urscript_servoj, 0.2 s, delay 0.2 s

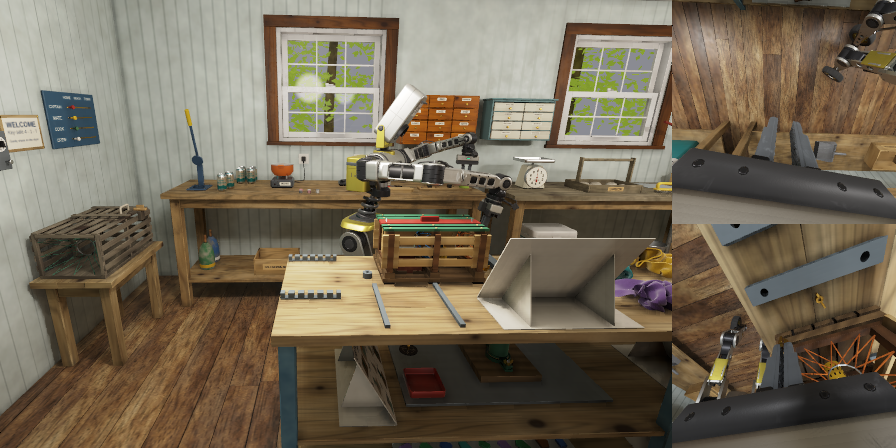R joints 92 13 -101 54 -78 97 16, 527 -119 962, -23 -11 -97, 43 -90 0, 3. L joints 128 83 -109 105 -81 106 -48, 360 430 1092, 0 0 -100, -94 -33 0, 19. Torso joints 434. Base. Camera 663 -1672 1403, -45 85 -28, 88 47 1
servoj([1.6139, 0.2188, -1.7646, 0.9444, -1.3618, 1.6953, 0.2721]) # right
rq_move(248) # right
servoj([2.2300, 1.4467, -1.9091, 1.8243, -1.4118, 1.8584, -0.8451]) # left
rq_move(211) # left
set_torso([0.434])
set_base([0.000, 0.000, 0.0000])

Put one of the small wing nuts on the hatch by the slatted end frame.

servoj([1.8158, 0.3475, -1.7165, 1.1210, -1.1990, 1.8449, 0.5332]) # right
rq_move(255) # right
servoj([2.2305, 1.4460, -1.9086, 1.8235, -1.4116, 1.8593, -0.8452]) # left
set_base([0.000, 0.000, -0.0003])
